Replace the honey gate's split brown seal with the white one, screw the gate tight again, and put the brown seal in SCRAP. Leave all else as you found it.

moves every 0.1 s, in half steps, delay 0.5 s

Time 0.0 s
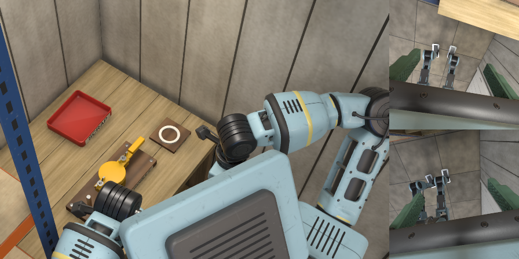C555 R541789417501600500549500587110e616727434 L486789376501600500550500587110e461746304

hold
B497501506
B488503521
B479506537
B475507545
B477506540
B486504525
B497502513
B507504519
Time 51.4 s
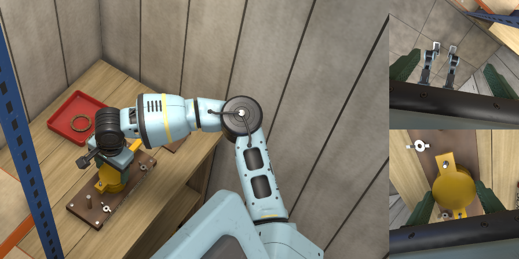C555 R473829445500600500416500554077e549761447 L470789335501600500520500598110e469746259

R516448507500540500460
R529472515500574500460e530502507
R536488520500590500470e539516512
R538496522500592500500
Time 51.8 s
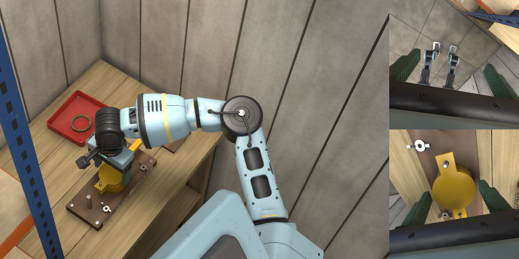C555 R473828445500600500416500554082e549761447 L470789335501600500520500598110e469746259

R538500522498592500500
R539502524498592500500
R540506521500592498500
R538510522500592498500
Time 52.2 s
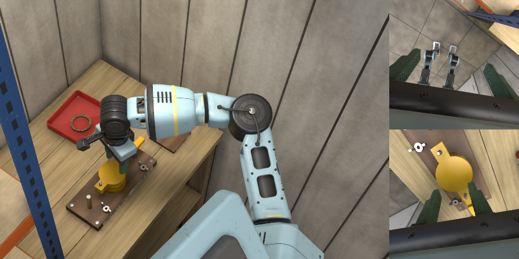C555 R477818448500600500442500581040e553759448 L470789335501600500520500598110e469746259

R536516520500592500500
R530522519500586500500
R518538511498554500500
R507550503
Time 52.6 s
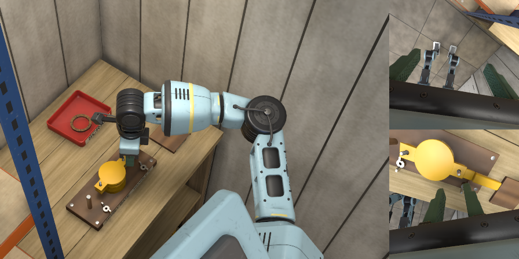C555 R486818453499600500508500600032e562763450 L470789335501600500520500598110e469746259

R500550500500502498500
R498540500
R500524500
hold
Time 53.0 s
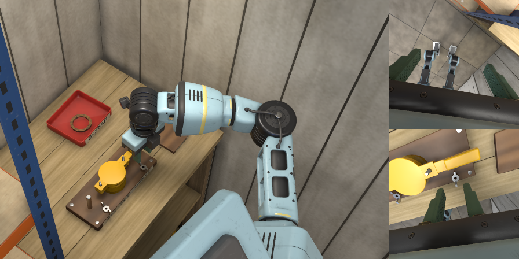C555 R492822457500600500566500575032e569769451 L470789335501600500520500598110e469746259

hold
hold
R500522500
R500544500
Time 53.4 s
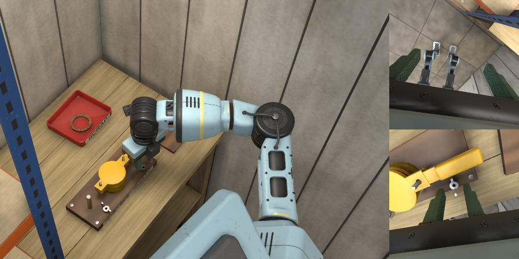C555 R493832457500600500568500573032e570772452 L470789335501600500520500598110e469746259

R500538500
R498516500
R498504500
hold
hold
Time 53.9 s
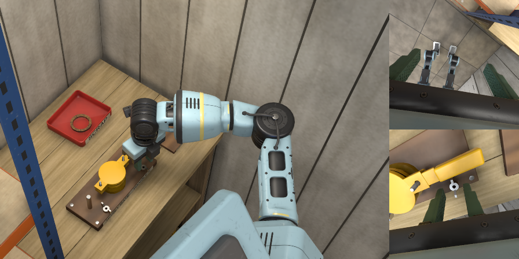C555 R493834457500600500568500573032e570772452 L470789335501600500520500598110e469746259

R500500500500500500468
hold
hold
hold
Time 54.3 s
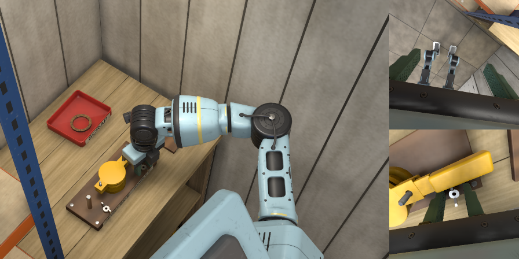C555 R493840457500600500568500573032e569773452 L470789335501600500520500598110e469746259

hold
hold
R500492500
R500478500500498500500
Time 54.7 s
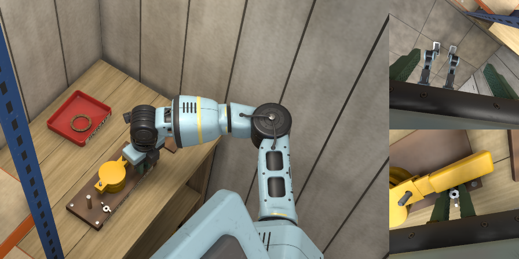C555 R493840457500600500568500573016e569773452 L470789335501600500520500598110e469746259

R496454499500484502500
R492434499500466500500
R487422498502458500500
R479422498502456500500e481470495
R462444494500458498500
R448472493500462498500
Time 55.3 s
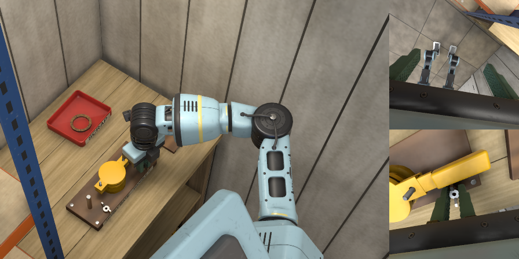C555 R493836457500600500567500575016e569773452 L470789335501600500520500598110e469746259

R450498494500468500500
R465518496500476502500
R482516499500486502500
R494506499
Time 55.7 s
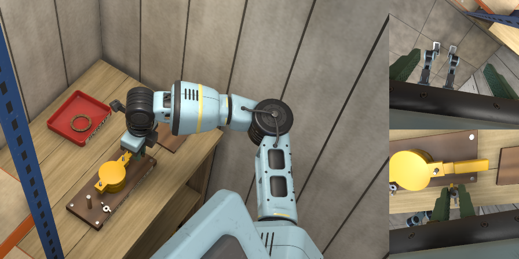C555 R489820457500600500540500592016e567768451 L471789335501600500520500598110e469746259

hold
hold
R500506502500514500500
R500510502500528500500
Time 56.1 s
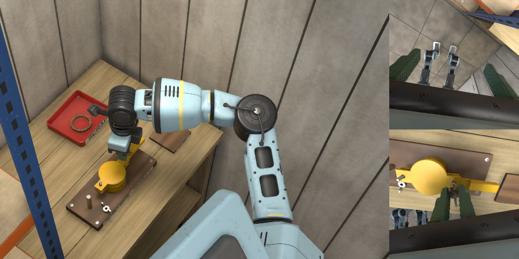C555 R480821455500600500519500598016e557760449 L470789335501600500520500598110e469746259

R500510500500534500500
R500508500500534500500
R500506500500534500500
R500504500500532500500
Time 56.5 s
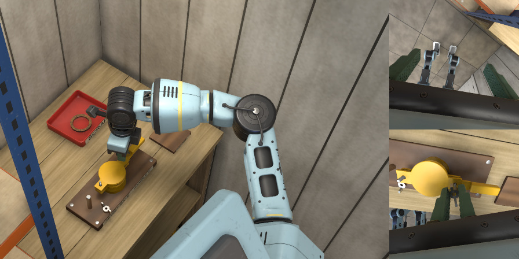C555 R479821455500600500520500598016e556760449 L470789335501600500520500598110e469746259

R500502500500518500500
hold
hold
R500510500500500500500
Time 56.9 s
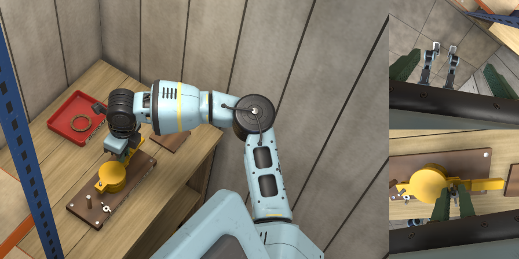C555 R479823455500600500544500590016e556760449 L470789335501600500520500598110e469746259

R500518500
R500514500
R500504500500500500512
R500502500
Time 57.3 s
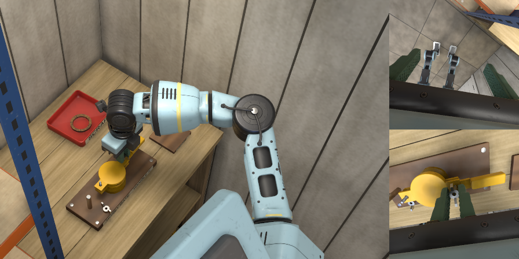C555 R479823455500600500554500584016e556760449 L470789335501600500520500598110e469746259

hold
hold
R502498498500500500509
R513486480
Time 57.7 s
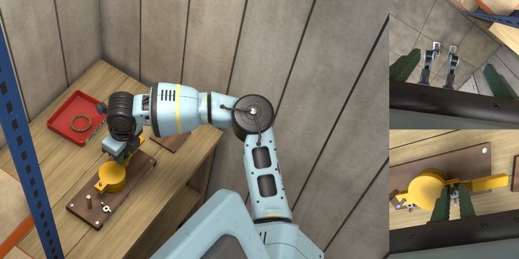C555 R479826455500600500554500584018e556761449 L470789335501600500520500598110e469746259

R522476462
R506482452
R480494455
R459500477
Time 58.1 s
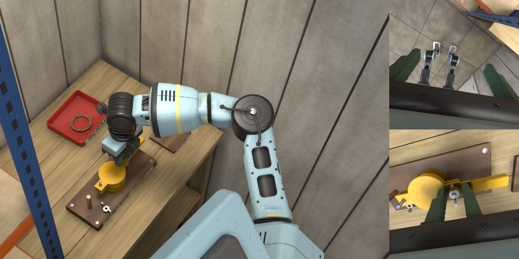C555 R479826455500600500554500584035e556761449 L470789335501600500520500598110e469746259

R450500503
R452500525
R462500537
R492500546
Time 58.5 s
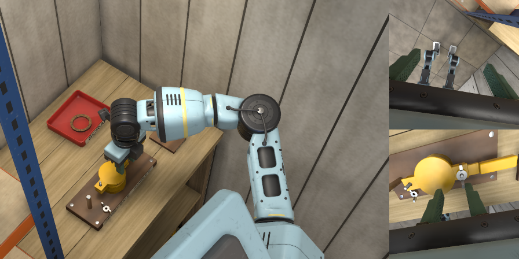C555 R481823448500600501554499584038e559760449 L471789335501600500520500598110e469746259

R522500545
R541500525
R549502500
R546502476500500500500
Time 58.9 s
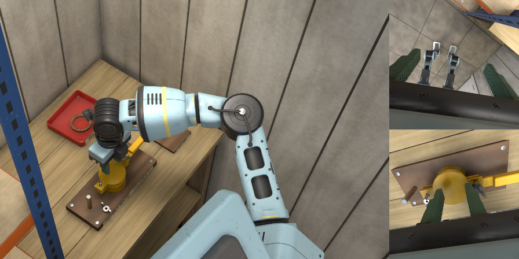C555 R471823449501600500554499584037e549756446 L470789335501600500520500598110e469746259

R538502461
R508500454
R480500455
R459500477
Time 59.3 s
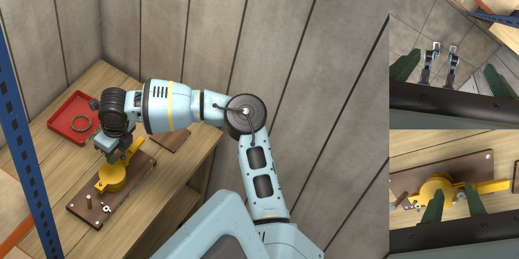C555 R476823455500600500554500584037e551758447 L470789335501600500520500598110e469746259

R450498503
R452498525
R464500537
R492502546
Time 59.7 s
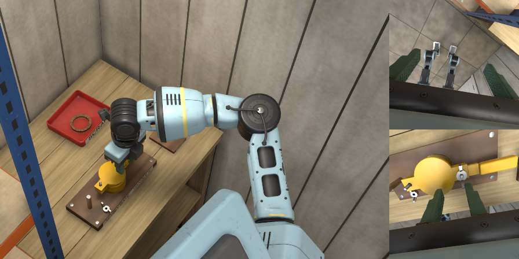C555 R481823448500600500554500584038e558760449 L471789335501600500520500598110e469746259

R520500545
R541500525e544522517
R550502497
R548502475
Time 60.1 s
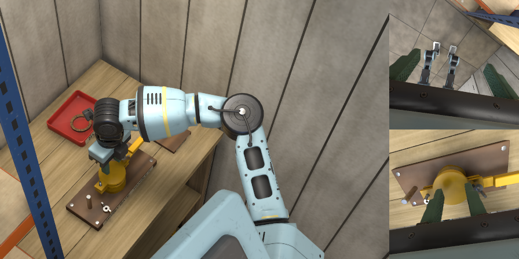C555 R471823449500600500554500584037e549756446 L470789335501600500520500598110e469746259

R538502461
R508500454
R480500455
R459500477
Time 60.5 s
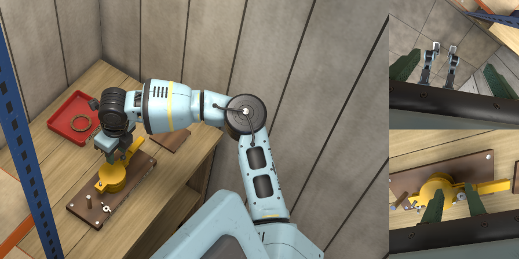C555 R476823455500600500554500584037e551758447 L470789335501600500520500598110e469746259

R450500503
R452500525
R462500537
R491500544
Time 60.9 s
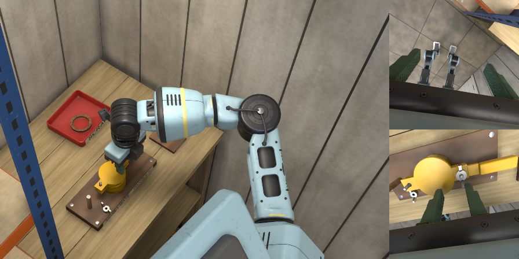C555 R481823448500600501554500584038e559761449 L471789335501600500520500598110e469746259

R522500545
R541500525
R549502500
R546502476
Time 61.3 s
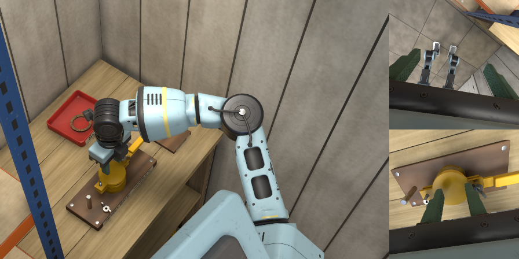C555 R471823449500600500554500584037e549757446 L470789335501600500520500598110e469746259

R538502461
R510500454
R480500455
R459500477
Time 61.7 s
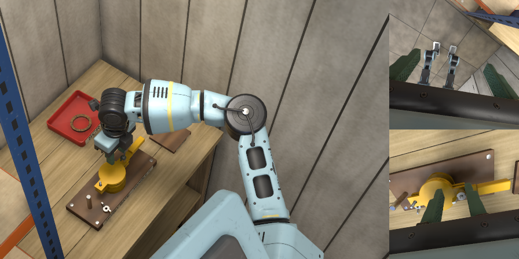C555 R476823455500600500554500584037e551758447 L470789335501600500520500598110e469746259

R450498503
R452498525
R462500537
R492502546
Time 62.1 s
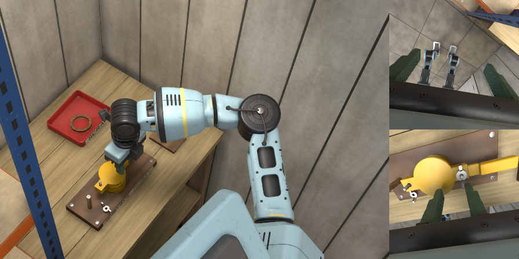C555 R481823448500600500554500584038e559760449 L471789335501600500520500598110e469746259

R522500547
R543500527
R547502502
R531502493
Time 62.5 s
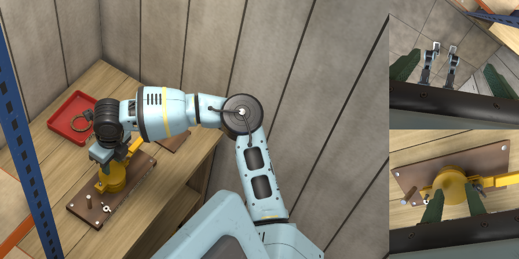C555 R471823449501600500554500584037e549756446 L470789335501600500520500598110e469746259

hold
hold
hold
R500486500
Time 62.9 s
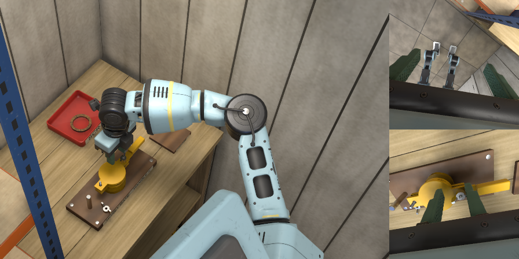C555 R476823456500600500554500584037e551758447 L470789335501600500520500598110e469746259

R499472494500500500495
R493470469500504500500
R483480440500510500500e487488494
R479490425500512500500
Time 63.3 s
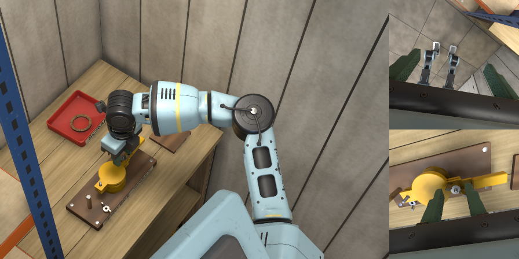C555 R479824455500600500554500584037e555759448 L470789335501600500520500598110e469746259

R480500418500512500500
R480508418500512500500
R478514421498512500500
R480532434498512500500
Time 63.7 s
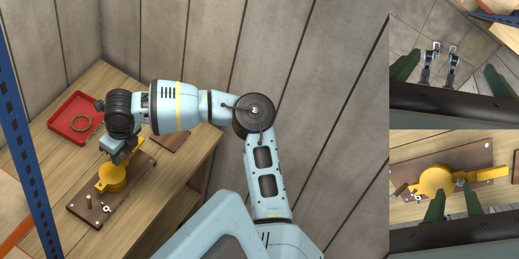C555 R478819450500600500556500583032e555757448 L471789335501600500520500598110e469746259

R487552451500510500500
R494560475500506500500
R497556492
R500534500
